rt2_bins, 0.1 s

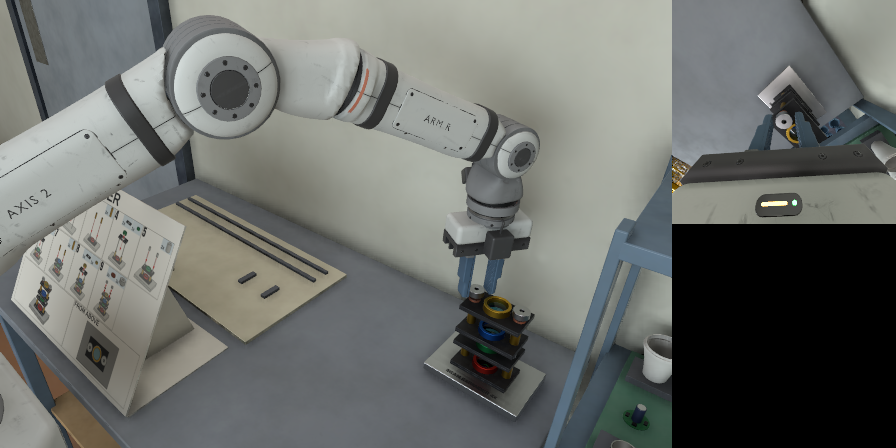R 695 -316 163, 0 0 -100, 80 -60 -1, 31. Base. Camera 93 -557 629, 65 57 -51, 66 -75 0

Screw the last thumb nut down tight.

0 128 128 128 128 128 168 182 128 128 128
